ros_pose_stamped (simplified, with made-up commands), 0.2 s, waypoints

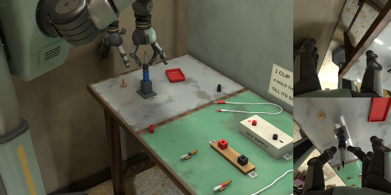R 467 -152 931, 1 0 -100, 78 -63 1, 27, tips 0 -24 145, 23 78 145, 0 21 146, -23 78 145. L 567 108 823, 0 0 -100, 0 -100 0, 126, tips 0 76 145, 23 -74 147, 0 -74 147, -23 -74 147. Camera -519 -926 1571, 66 52 -54, 60 -80 -3
right_pose: {position: {x: 0.4670, y: -0.1518, z: 0.9310}, orientation: {x: 0.902, y: 0.431, z: 0.005, w: 0.005}}
right_gripper: {position: 0.0270}
right_thumb: {thumb_x: 0.0000, thumb_y: -0.0237, thumb_z: 0.1448}
right_index: {index_x: 0.0230, index_y: 0.0779, index_z: 0.1452}
right_middle: {middle_x: 0.0000, middle_y: 0.0211, middle_z: 0.1463}
right_ring: {ring_x: -0.0230, ring_y: 0.0780, ring_z: 0.1448}
left_pose: {position: {x: 0.5672, y: 0.1082, z: 0.8229}, orientation: {x: -1.000, y: 0.000, z: 0.001, w: 0.001}}
left_gripper: {position: 0.1261}
left_thumb: {thumb_x: 0.0000, thumb_y: 0.0758, thumb_z: 0.1449}
left_index: {index_x: 0.0230, index_y: -0.0741, index_z: 0.1465}
left_middle: {middle_x: 0.0000, middle_y: -0.0741, middle_z: 0.1465}
left_ring: {ring_x: -0.0230, ring_y: -0.0741, ring_z: 0.1465}

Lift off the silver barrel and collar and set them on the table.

right_pose: {position: {x: 0.4670, y: -0.1518, z: 0.9530}, orientation: {x: 0.902, y: 0.431, z: 0.013, w: 0.028}}
right_gripper: {position: 0.0282}
right_thumb: {thumb_x: 0.0000, thumb_y: -0.0247, thumb_z: 0.1448}
right_index: {index_x: 0.0230, index_y: 0.0969, index_z: 0.1342}
right_middle: {middle_x: 0.0000, middle_y: 0.0214, middle_z: 0.1463}
right_ring: {ring_x: -0.0230, ring_y: 0.0920, ring_z: 0.1368}
left_pose: {position: {x: 0.5670, y: 0.1079, z: 0.8230}, orientation: {x: -1.000, y: 0.000, z: 0.000, w: 0.000}}
